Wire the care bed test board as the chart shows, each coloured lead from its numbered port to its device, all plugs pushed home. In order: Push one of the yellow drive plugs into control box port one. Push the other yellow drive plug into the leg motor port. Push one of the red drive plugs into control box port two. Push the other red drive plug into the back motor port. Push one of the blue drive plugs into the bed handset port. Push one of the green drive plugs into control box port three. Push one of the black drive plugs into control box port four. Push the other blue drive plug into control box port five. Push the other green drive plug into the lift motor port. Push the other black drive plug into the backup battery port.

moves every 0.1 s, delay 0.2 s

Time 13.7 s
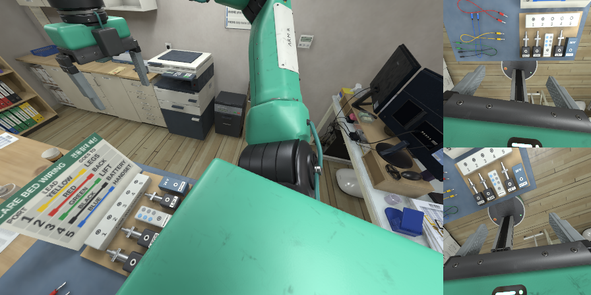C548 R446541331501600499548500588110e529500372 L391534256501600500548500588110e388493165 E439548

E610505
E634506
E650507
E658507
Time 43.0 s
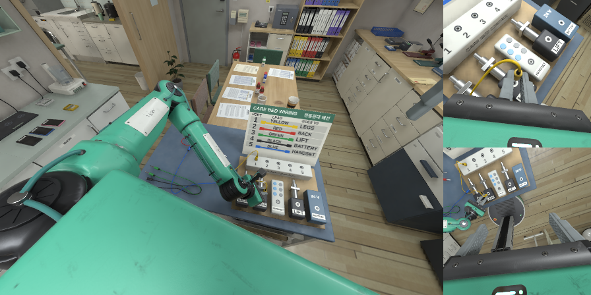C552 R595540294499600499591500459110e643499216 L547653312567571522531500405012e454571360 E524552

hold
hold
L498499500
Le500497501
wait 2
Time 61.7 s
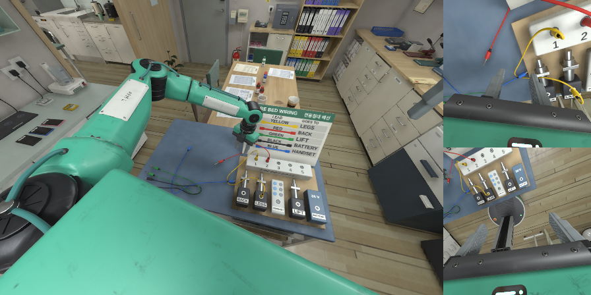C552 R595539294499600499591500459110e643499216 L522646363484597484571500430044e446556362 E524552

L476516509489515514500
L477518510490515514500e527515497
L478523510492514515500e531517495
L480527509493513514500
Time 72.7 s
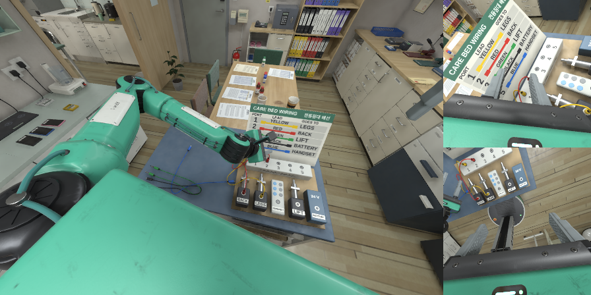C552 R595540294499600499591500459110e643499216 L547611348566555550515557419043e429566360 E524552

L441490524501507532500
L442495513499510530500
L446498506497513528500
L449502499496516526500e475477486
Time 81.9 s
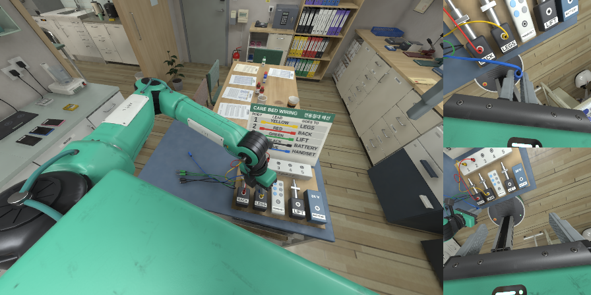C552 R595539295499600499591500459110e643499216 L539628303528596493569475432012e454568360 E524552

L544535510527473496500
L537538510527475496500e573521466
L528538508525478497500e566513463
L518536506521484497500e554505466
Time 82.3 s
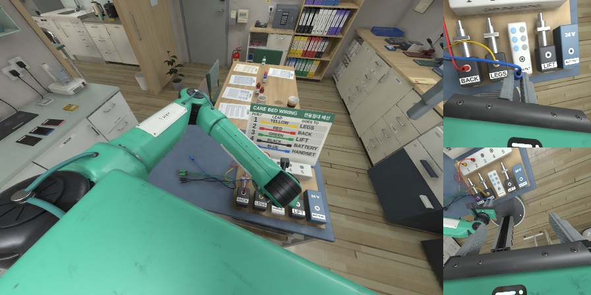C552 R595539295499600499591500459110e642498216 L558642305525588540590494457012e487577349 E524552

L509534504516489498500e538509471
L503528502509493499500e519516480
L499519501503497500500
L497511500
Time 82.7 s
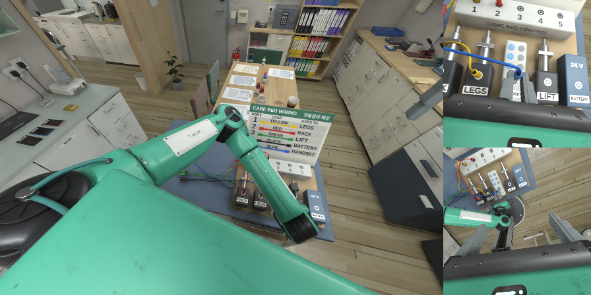C552 R595540295499600499591500459110e642498216 L566658308516572568597500477012e504582336 E524552

hold
L499500499
hold
hold
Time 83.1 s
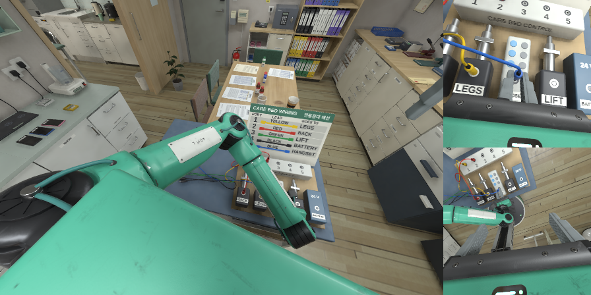C552 R595539295499600499591500459110e642498216 L566662308515571569598500479012e505584335 E524552

L499506500
L498516500498500501500
L498516500
L499509500
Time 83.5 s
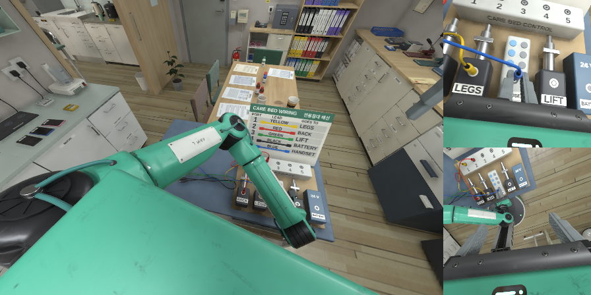C552 R595539295499600499591500459110e642498216 L566664308515571568598500479012e505585335 E524552

L499505499
L499504499
hold
hold
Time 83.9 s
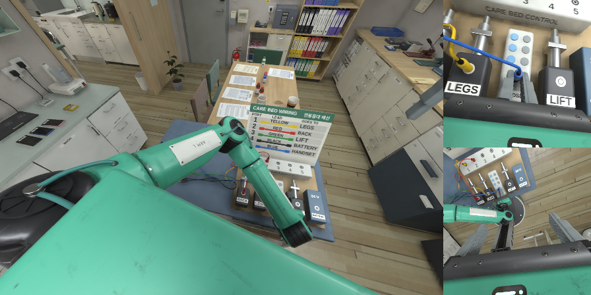C552 R595539295499600499591500459110e642498216 L566668308514572568598501479012e505587334 E524552

L499505499
L498510499
L498513498
L498514497
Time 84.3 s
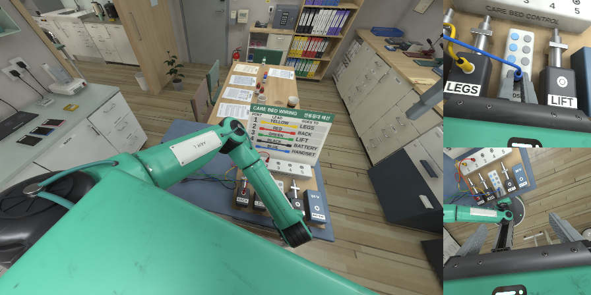C552 R595539295499600499591500459110e643499216 L566669308514572568598501479012e505587334 E524552

L498512497
hold
L498507498
L498503499
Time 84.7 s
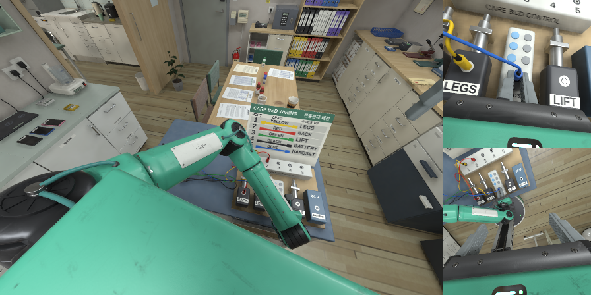C552 R595540295499600499591500459110e643499217 L566671309515570570598500479012e506589333 E524552

hold
L498502499
hold
hold
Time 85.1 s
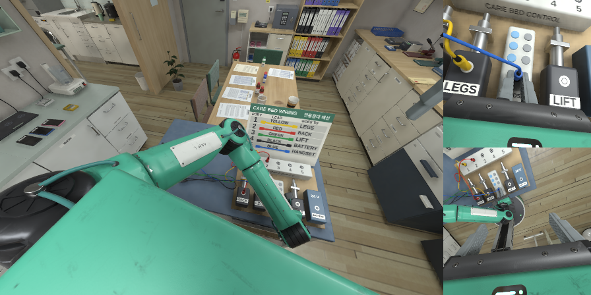C552 R595540295499600499591500459110e642499216 L566670308514572568598501479012e505588333 E524552

L499501499500500500510
L499499499500500500506
L500496500
L500494500500500500500
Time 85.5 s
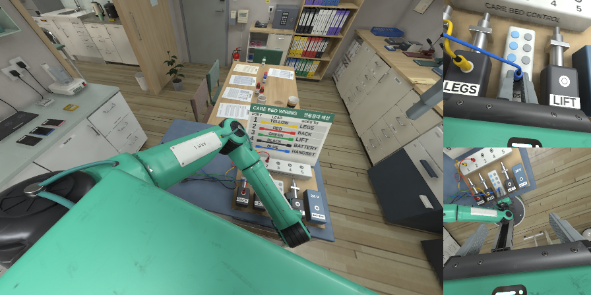C552 R595539295499600499591500459110e643499216 L566670308514572568598500479021e505588333 E524552

hold
hold
L498499500500500500481
hold
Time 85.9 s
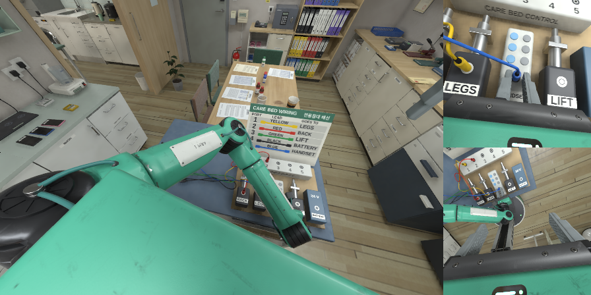C552 R595539295499600499591500459110e642498216 L566669308514572568598501479018e505587334 E524552

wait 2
L499500499
L499503499
L499506499
L499509499
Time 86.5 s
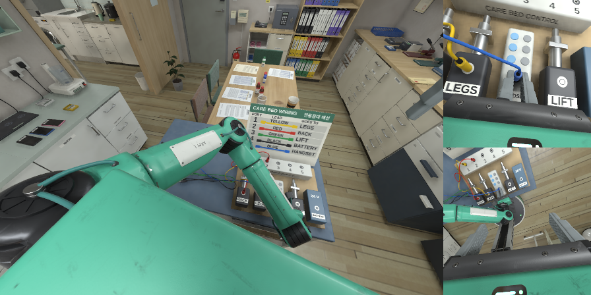C552 R595539295499600499591500459110e642498216 L566669308514572568598501479012e505587334 E524552

L499512500
hold
hold
L499508500
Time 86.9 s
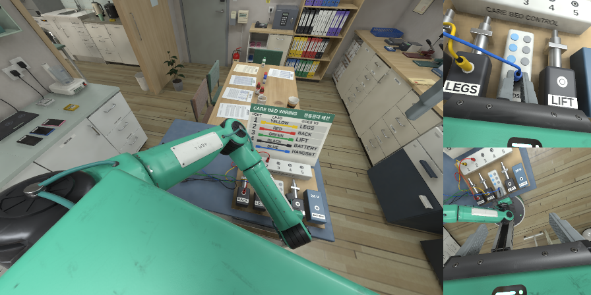C552 R595540295499600499591500459110e643499217 L567669309515570570598500479012e507588333 E524552

L499504500
hold
L499503500
hold
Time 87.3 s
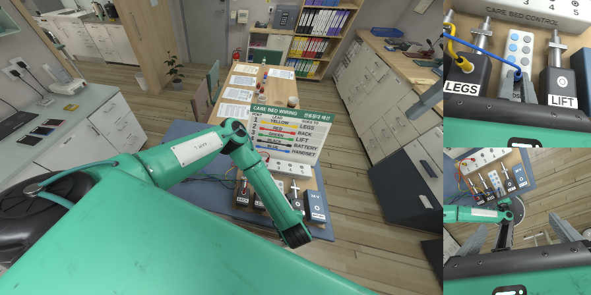C552 R596540295499600499591500459110e643499217 L566669309514571569598501479012e506587333 E524552

hold
L499502500499500500518
hold
L499500500
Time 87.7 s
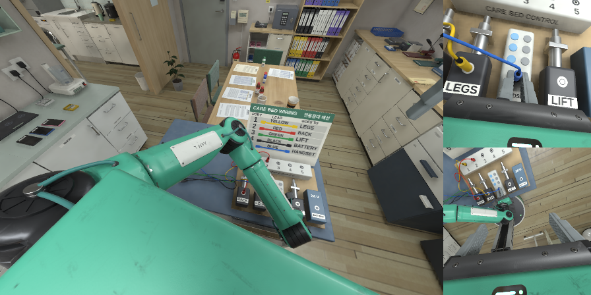C552 R595539295499600499591500459110e643499216 L566669309514571569598501479012e506587334 E524552

L498497499
hold
L498496498
L498490494
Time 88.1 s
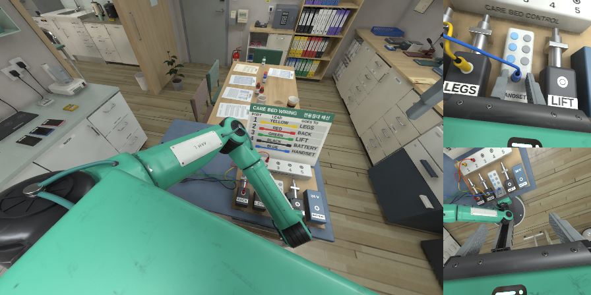C552 R595539295499600499591500459110e642498216 L566669308514572568598501479030e505587334 E524552

L498482489498501502500e501494502
L496476486491504507500e495488509
L493474487484508511500e488482517
L493476490477512512500e477482524
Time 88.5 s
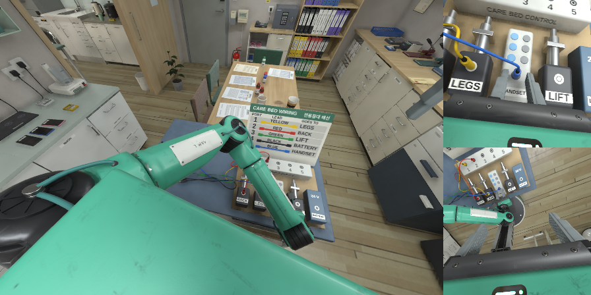C552 R595539295499600499591500459110e642498216 L565664305513574566597503477030e505584336 E524552

L495479493472516510500
L499478495469518504500
L502475495467518498513
L505471496467516491500
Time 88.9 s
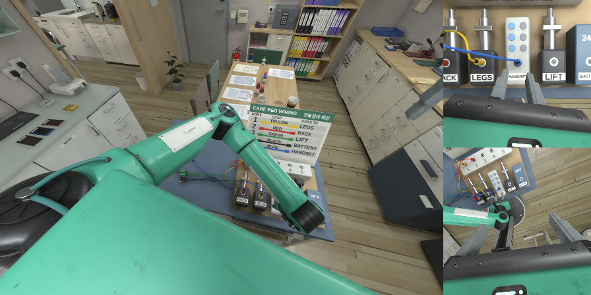C552 R595539295499600499591500459110e642498216 L563654301510594532590505456030e492577347 E524552

L507467498468514485500
L508466501468509480500e439523512
L506466504468503477500
L502473507468495477500
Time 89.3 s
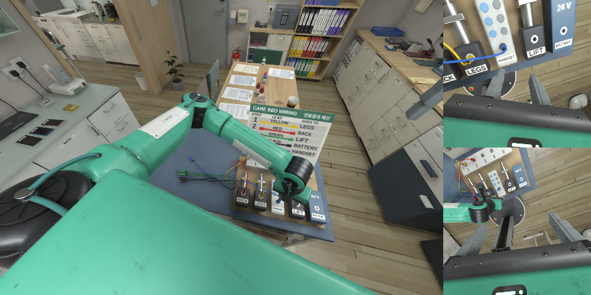C552 R595540295499600499591500459110e642499216 L566641300527594481575467443043e468580355 E524552

L498480508468488479500
L495491507469483485500
L492499506471481491500
L490505505470479496500
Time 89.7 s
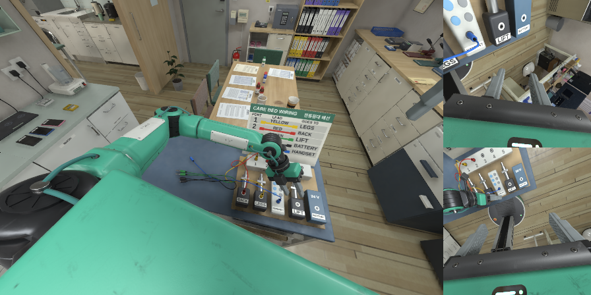C552 R595540294499600499591500459110e643499216 L567630302557564448562425476043e444597351 E524552

L489507505469478499500
L489508506467477502500
L489507508467476505500
L489504511467476506500e473511485
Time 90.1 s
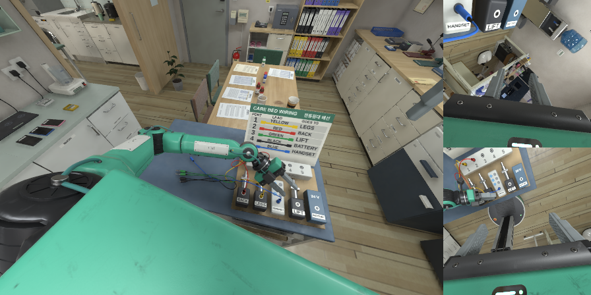C552 R595540294499600499591500459110e643499216 L564632305575539446558422524043e431609344 E524552

L491500514469477506500
L492497518471479506500
L493494522473480506500
L494492522475480506500
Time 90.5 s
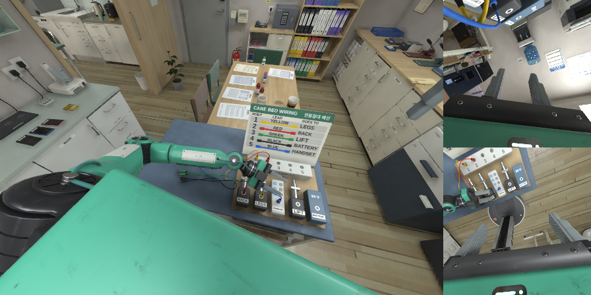C552 R595539295499600499591500459110e643499216 L560633311590522463543456579043e417612337 E524552

L494490523477481505500e504442537
L492491528477480506500e506445530
L490493533475478507500e504452522
L487494536474476507500e501459516
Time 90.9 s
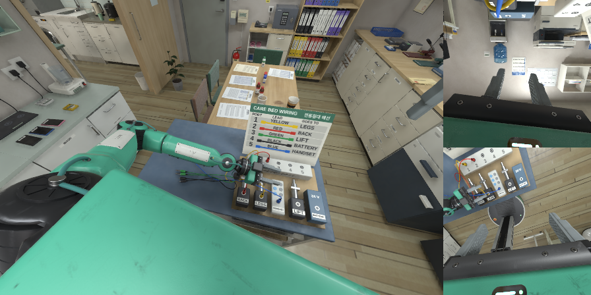C552 R595539295499600499591500459110e643499216 L558631320596519481521488597043e417597347 E524552

L484495535475475507500e499466511
L481498535475474508500
L477501537474472509500
L474504535475471508500
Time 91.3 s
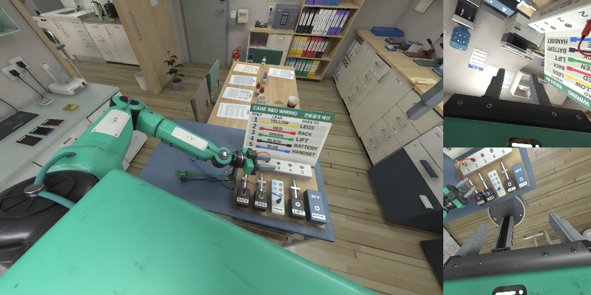C552 R595539294499600499591500459110e643499216 L552628335596527507485527595043e417579354 E524552

L473506529478473508500
L470509525479473508500
L465511524479470508500
L460515522479467509500
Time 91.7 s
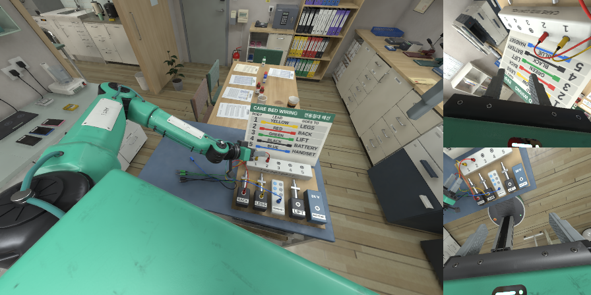C552 R595539295499600499591500459110e643499216 L542630350583545532446554565043e414568356 E524552

L455517519479466509500e496491499
L453517514481466509500e496493499
L453516509483467510500e497497499
L453516503485468510500e498500499
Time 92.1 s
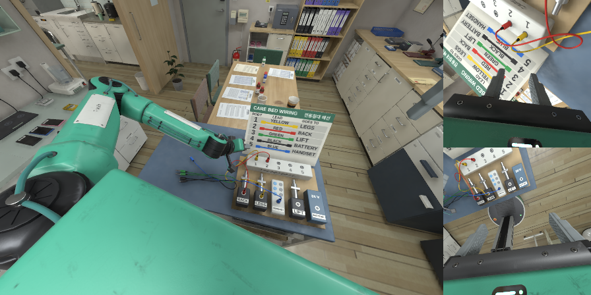C552 R595540295499600499591500459110e643499216 L522637361552570549418557505043e410564355 E524552

L453515500487468511500
L451515495488468512500
L448514491489466514500
L447511488491465515500
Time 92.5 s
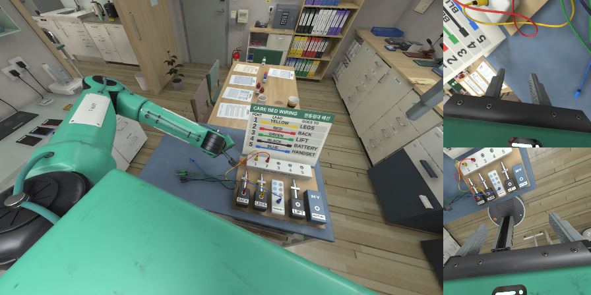C552 R595540295499600499591500459110e643499216 L504644363520585549419543460043e408563354 E524552

L449509484492467516500e504504501
L450508480493467518500e510499504
L451506478495467521500e511504504
L455508477497469522500e512511503
